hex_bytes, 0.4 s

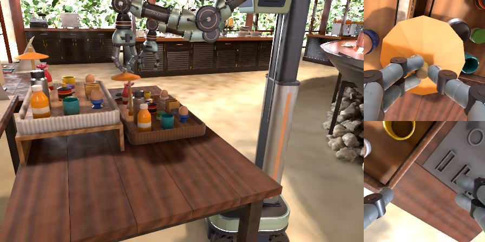R -180 287 1538, -10 99 1, -90 -10 43, 71, tips 0 -45 145, 12 44 146, -12 44 147. L -219 207 1081, 0 100 0, 84 0 55, 5, tips 0 12 145, 12 -9 147, -12 -11 146. Base. Camera 1259, 1 37 93, 100 -3 0

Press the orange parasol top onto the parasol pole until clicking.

7FA8007FF8008008006E88008008008008008008008008008038077FD800800800FFF8008008008008008008008008006987BB5B1
